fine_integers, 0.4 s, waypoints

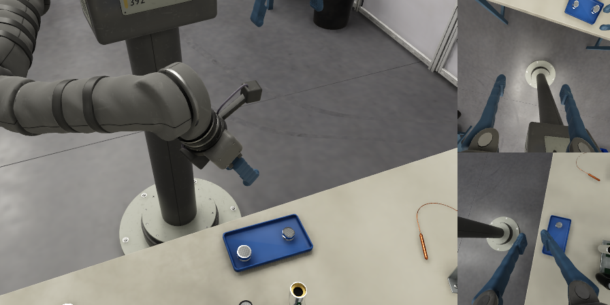R 581 -30 156, -12 47 -87, 97 24 -1, 33. L 374 181 311, 0 0 -100, 0 -100 0, 124. Camera 1003 -263 698, -62 31 -72, 45 89 0
58136,-2972,15578,-16658,-21266,-4275,3295,37412,18139,31072,-31410,-8,-11,12400

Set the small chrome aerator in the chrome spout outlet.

64379,717,6876,-21190,-14913,-8249,3295,37410,18149,31070,-31419,-12,2,12400
